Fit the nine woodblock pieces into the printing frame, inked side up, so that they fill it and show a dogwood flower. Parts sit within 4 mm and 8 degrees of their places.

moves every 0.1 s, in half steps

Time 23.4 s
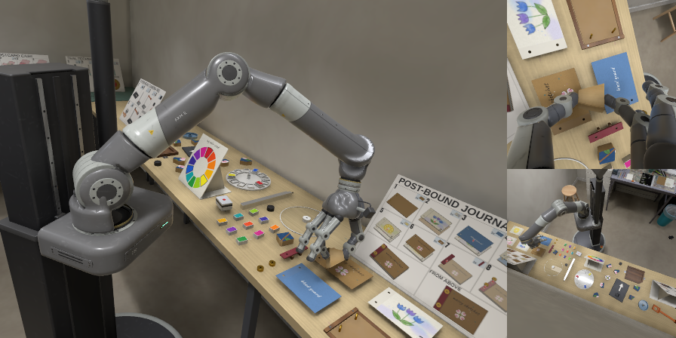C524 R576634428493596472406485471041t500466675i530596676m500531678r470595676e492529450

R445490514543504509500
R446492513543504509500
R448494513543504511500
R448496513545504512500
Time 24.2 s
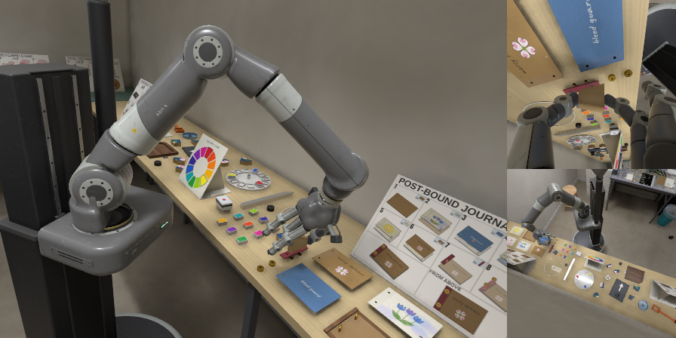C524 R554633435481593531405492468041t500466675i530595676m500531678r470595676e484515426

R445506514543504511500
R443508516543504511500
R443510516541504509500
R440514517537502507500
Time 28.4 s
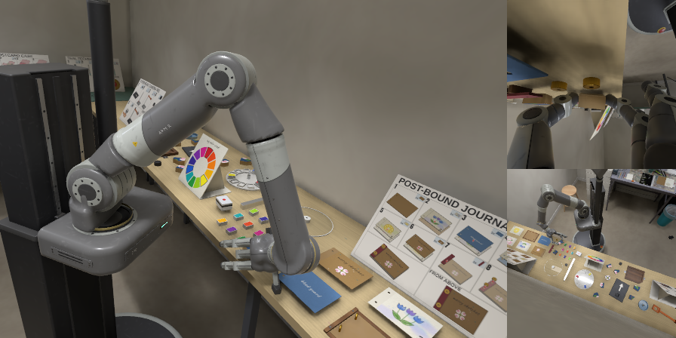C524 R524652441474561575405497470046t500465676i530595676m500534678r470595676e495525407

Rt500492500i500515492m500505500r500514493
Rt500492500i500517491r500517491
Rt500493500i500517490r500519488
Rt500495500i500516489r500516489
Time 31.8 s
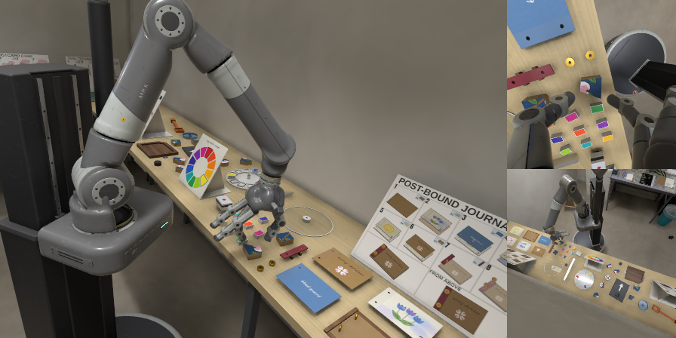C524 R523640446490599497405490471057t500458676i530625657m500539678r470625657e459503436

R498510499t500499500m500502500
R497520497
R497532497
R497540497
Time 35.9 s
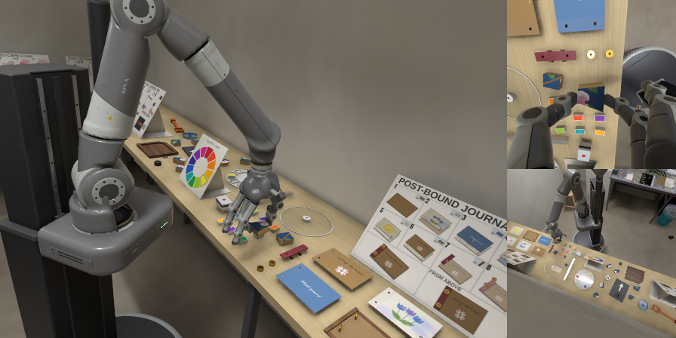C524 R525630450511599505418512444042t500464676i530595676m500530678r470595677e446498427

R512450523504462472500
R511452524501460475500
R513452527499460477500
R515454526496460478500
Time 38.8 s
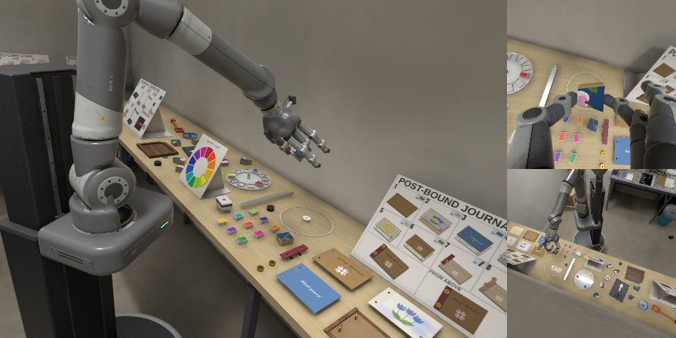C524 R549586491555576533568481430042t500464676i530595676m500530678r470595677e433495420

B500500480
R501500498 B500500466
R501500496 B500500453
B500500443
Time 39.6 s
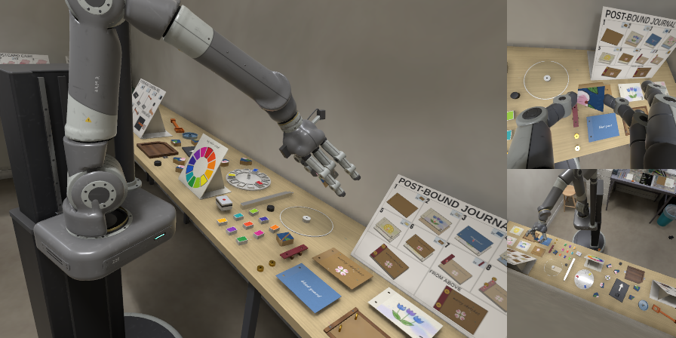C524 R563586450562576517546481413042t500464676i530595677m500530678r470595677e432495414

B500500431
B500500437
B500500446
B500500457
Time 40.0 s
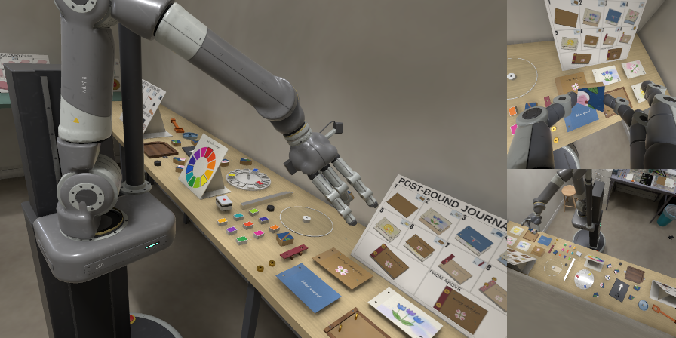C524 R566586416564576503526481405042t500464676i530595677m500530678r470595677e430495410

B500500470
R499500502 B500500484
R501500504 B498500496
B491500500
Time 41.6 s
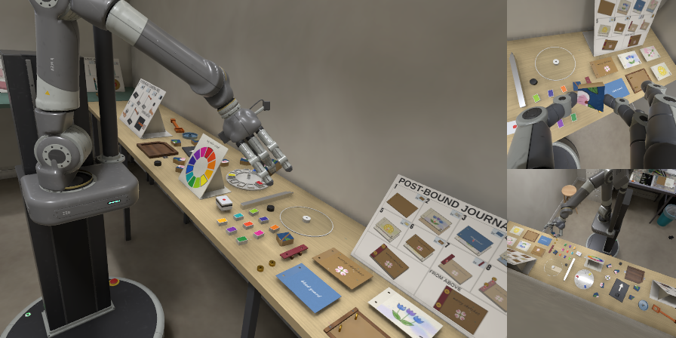C524 R522586458564576499521481404042t500464676i530595677m500530678r470595677e386495460

B441500500
B446500500
B453500500
B461500500
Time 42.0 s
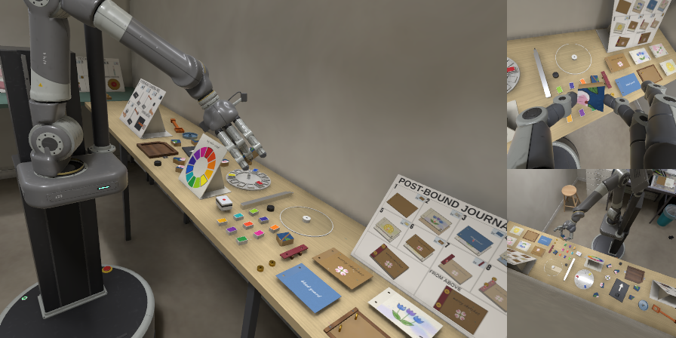C524 R508586475565576499521481404042t500464676i530595677m500530678r470595677e371495478

B470500500
B479500500
B489500500
B497500502
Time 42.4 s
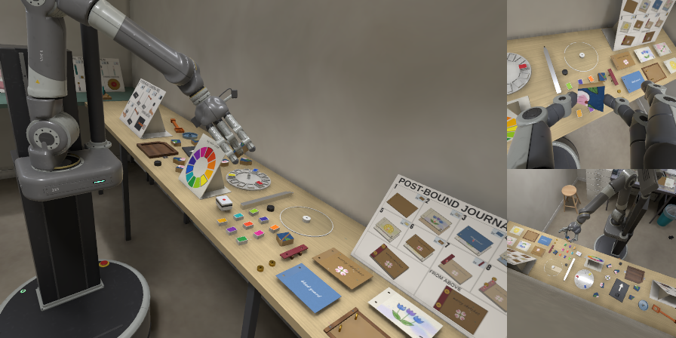C524 R500586485565576499520481404042t500464676i530595677m500530678r470595677e365495486

B500500506
B501500514
R499498502500498500500 B500500522
R499500502 B500500529
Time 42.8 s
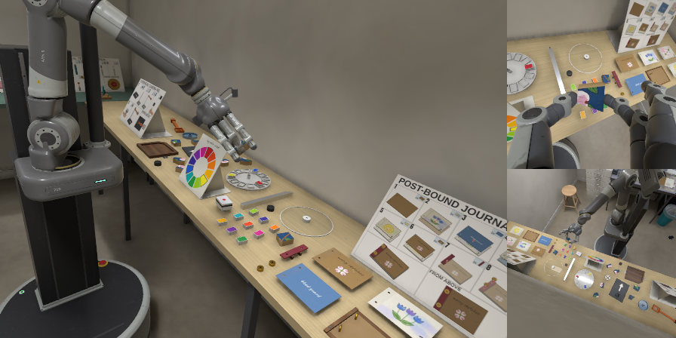C524 R501586489564576501524481405042t500464676i530595677m500530678r470595677e365495487

B500500536
R499500502 B501500543
B500500549
B500500555
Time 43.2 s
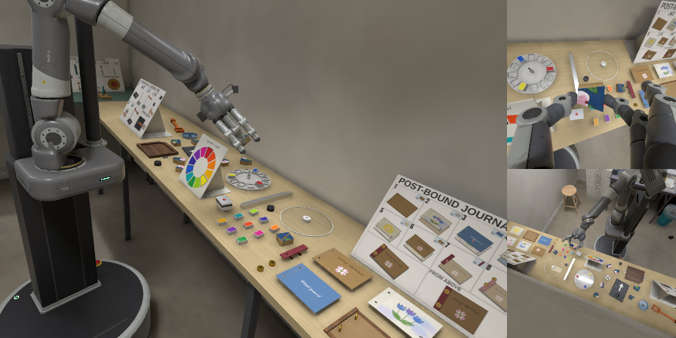C524 R501586510564576510537481409042t500464676i530595677m500530678r470595677e367495489

B500500560
B500500565
R500500500 B500500569
B500500574
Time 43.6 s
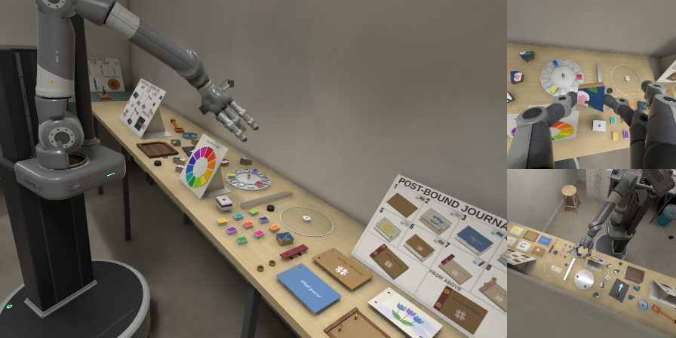C524 R496586540560576522554481418042t500464676i530595677m500530678r470595677e368495493

B500500576
B500500579
B500500581
R497498501 B500500583
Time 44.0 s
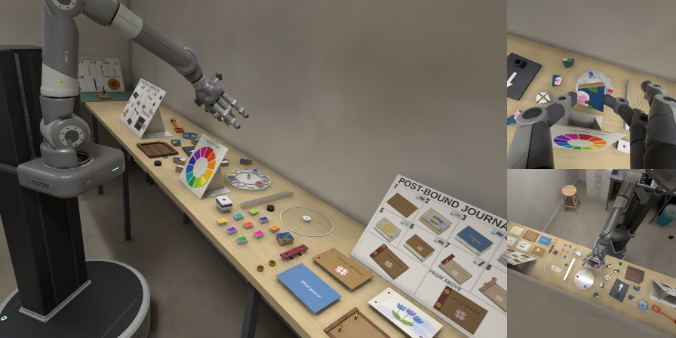C524 R484586570554577534570481431042t500464676i530595677m500530678r470595677e369495498

B500500583
B500500583
B500500582
B500500580
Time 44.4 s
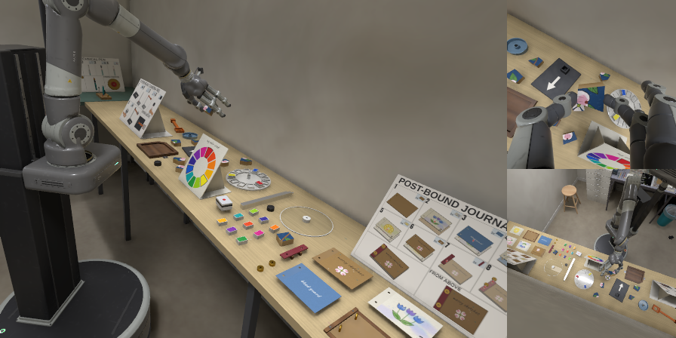C524 R457586606543577548587481454042t500464676i530595677m500530678r470595677e368495504

B500500578
B500500576
B500500572
R501500498 B500500568
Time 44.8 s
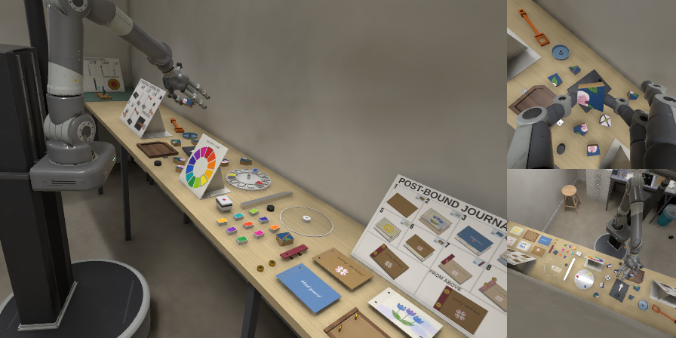C524 R433586626532577556594481472042t500464676i530595677m500530678r470595677e366495508

B500500563
B500500559
R502500501 B500500553
B500500547
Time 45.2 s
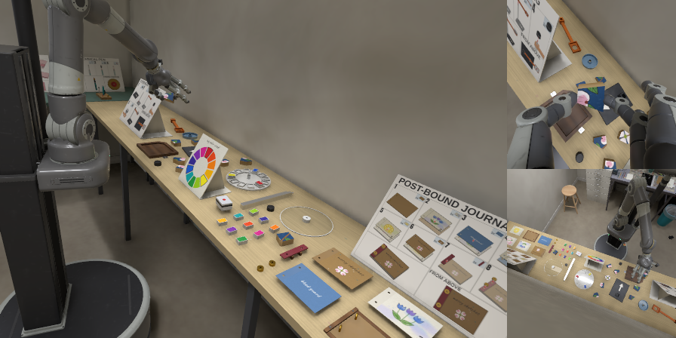C524 R405586641520577561598481492042t500464676i530595677m500530678r470595677e364495512

B500500540
B500500533
R501500498 B500500526
B500500520
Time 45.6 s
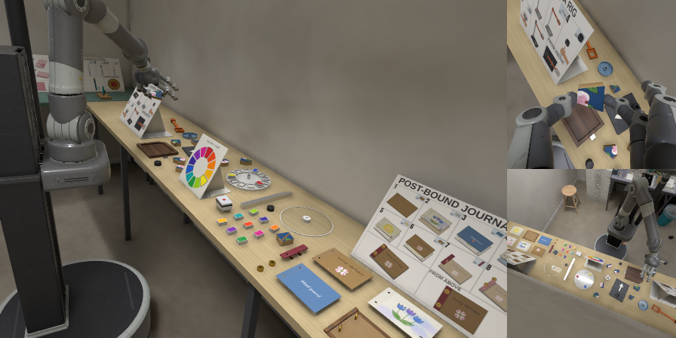C524 R389586646513577563598481503042t500464676i530595677m500530678r470595677e362495513

R503498499 B500500512
R503498499 B500500505
hold
hold
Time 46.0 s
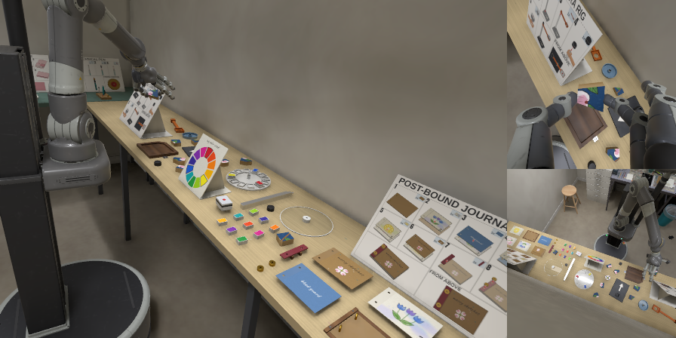C524 R386586647511576563598481505042t500464676i530595677m500530678r470595677e362495513

R500506500497496497500
R500514500496490492500
R501526503493482487500
R502536501491476482500
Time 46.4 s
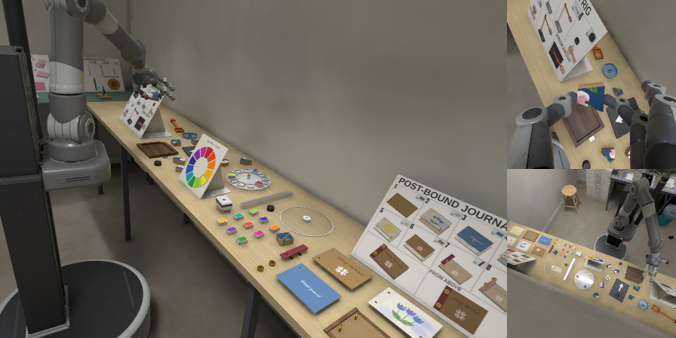C524 R386588647511577562597477511042t500464676i530595677m500530678r470595677e362496516

R500542500490468478500
R500544500492464472500
R500542500494462471500
R500540500497462470500
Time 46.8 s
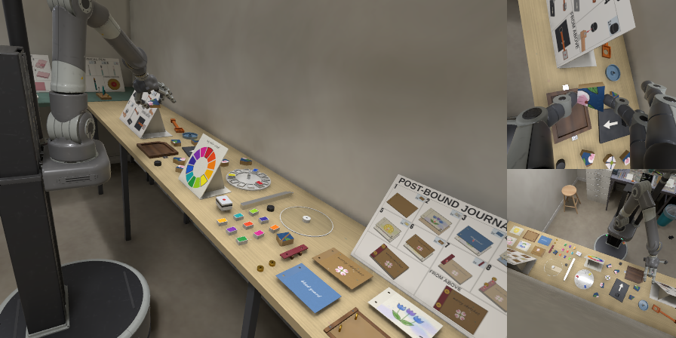C524 R386599647511580559583460539042t500464676i530595677m500530678r470595677e362496521

R501538498501464471500
R501538498501464471500
R499538497499462468500
R500536500499462468500
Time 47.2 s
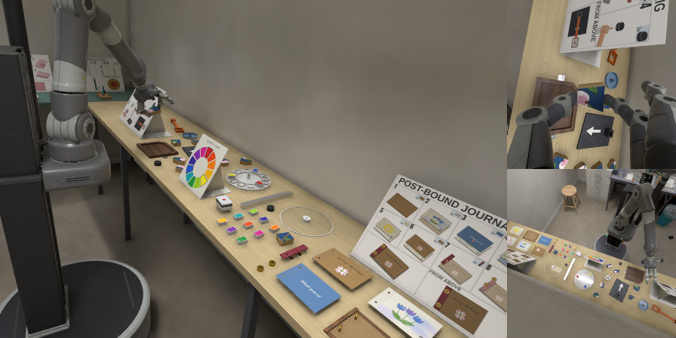C524 R386607647512577562557443560042t500464676i530595677m500530678r470595677e362497525

R498534499499464470500
R500536500497464470500
R500536500492464470500
R500534500487464473500
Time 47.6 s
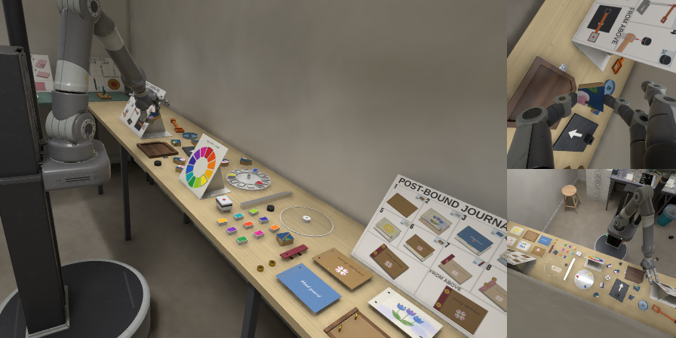C524 R386615647512577563523436573042t500464676i530595677m500530678r470595677e364498530

R499532502482464476500
R501534503479464479500
R502534501474464483500
R504532501471464487500
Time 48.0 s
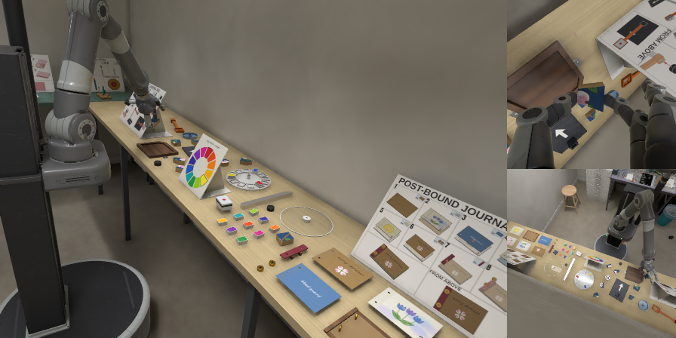C524 R386622648509583555494445583042t500464676i530595677m500530678r470595677e369500537

R503528503469466491500
R501530504467466492500
R501530504466466496500
R501530504465468499500
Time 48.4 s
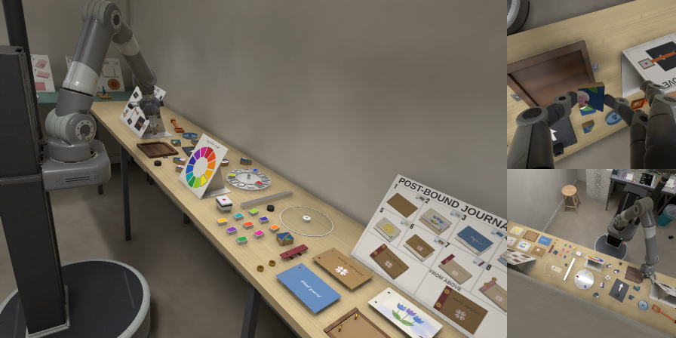C524 R387629648503594535467468589042t500464676i530595677m500530678r470594677e376506547

R503530505466470502500
R501532504470472503500
R501530503478478504500
R501528503484484503500
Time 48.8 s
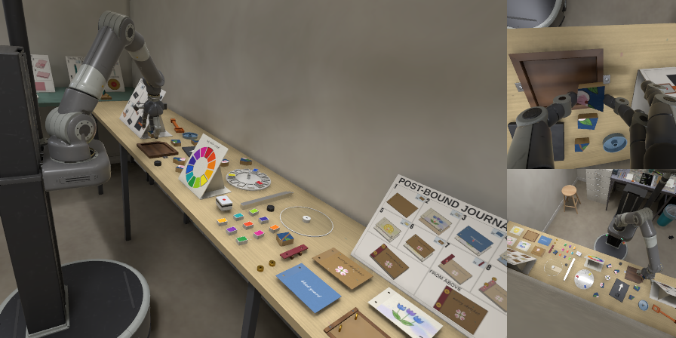C524 R387637648496599510446489584042t500464676i530595677m500530678r470594677e382514559

R500524500491492501500
R500520500
R500510500
R500504500
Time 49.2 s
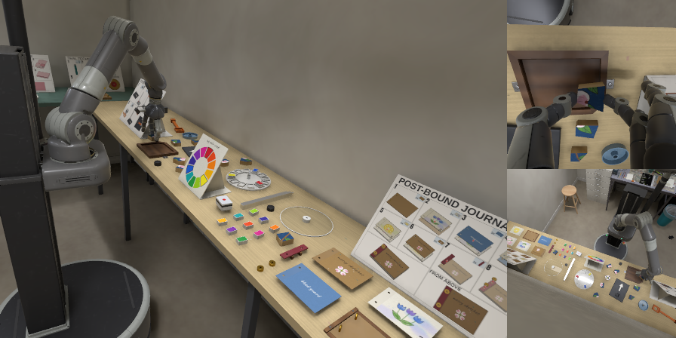C524 R387641648495600506443492582042t500464676i530595677m500530678r470594677e383517562

hold
hold
R501500498500498500500
hold
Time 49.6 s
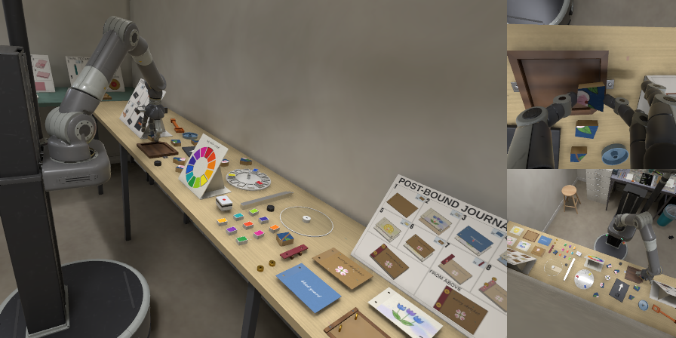C524 R387641648495600506443492582042t500464676i530595677m500530678r470594677e383517562

hold
hold
R501508496
R502516494503500499500
R501520496
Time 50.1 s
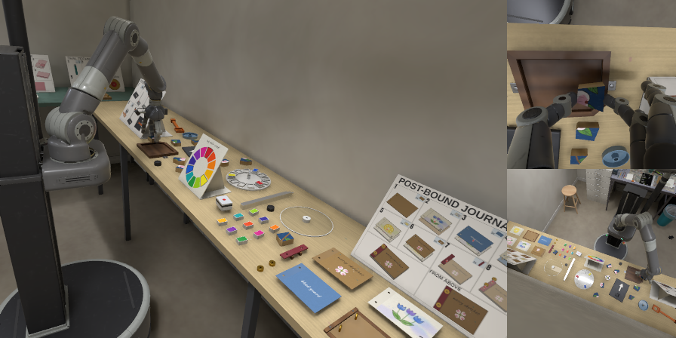C524 R387644648495600506443492582042t500464676i530595677m500530678r470594677e384517563

R501516498
R501516498
R500514500
R497512501
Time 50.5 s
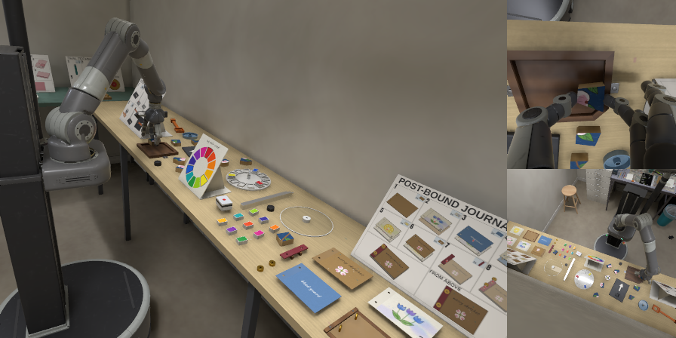C524 R387647647496600507443492582042t500464676i530595677m500530678r470594677e384518564

R497510503
R499508502
R500504500
hold
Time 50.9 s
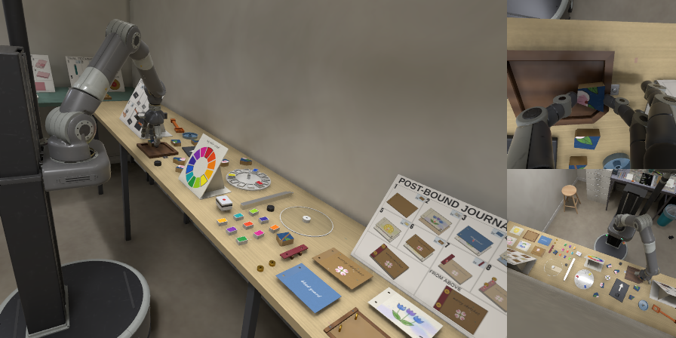C524 R387649648496600507443492582042t500464676i530595677m500530678r470594677e384519565

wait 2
Rt500505499m500493498
Rt500501500m500499500
Rt500498500m500501500
Rt500497500m500502500
Rt500496500m500503500
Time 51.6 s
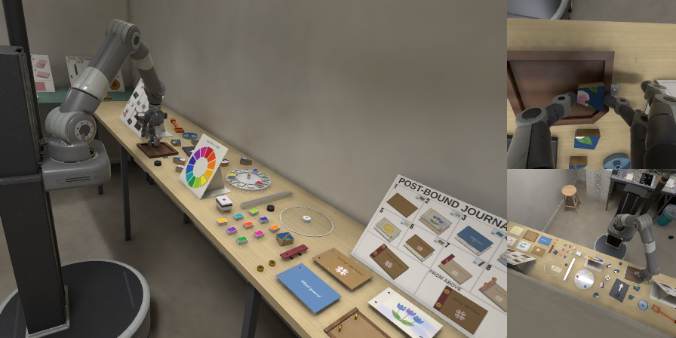C524 R387649648496600507443492582046t500462676i530595677m500532678r470594677e384519565

Rm500503500
Rt500498500i500507497m500505500r500507497
Rt500501500i500517491r500517491
Rt500501500i500519489r500521487
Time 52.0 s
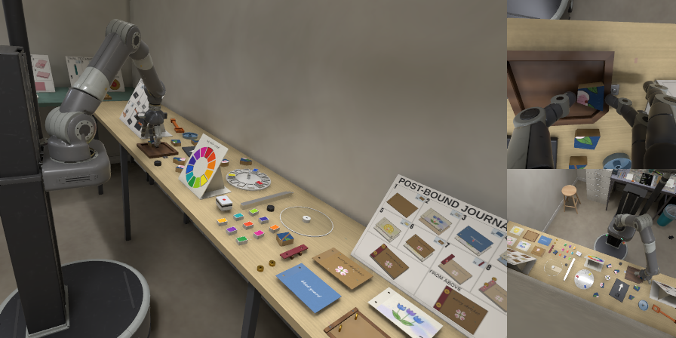C524 R387649648496600507443492582052t500460676i530598675m500535678r470598675e384519565

Ri500516490m500501500r500520487
Ri500513490r500513490
Ri500511491r500510492
Ri500506495
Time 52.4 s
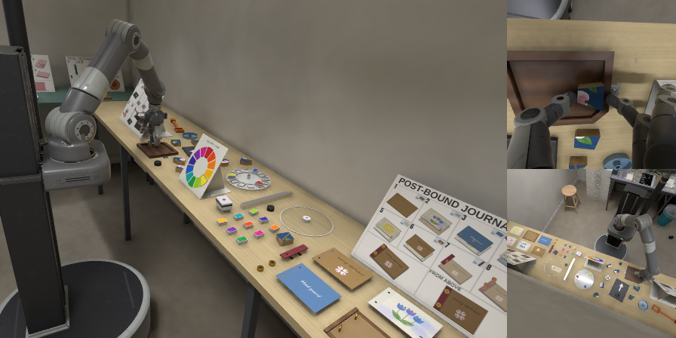C524 R387649648496600507443492582053t500461676i530618663m500537678r470619661e384519565

R500496500t500495500i500503497m500505500
R500488500i500505496r500502498
R503474499i500504496
R503460499502502501500
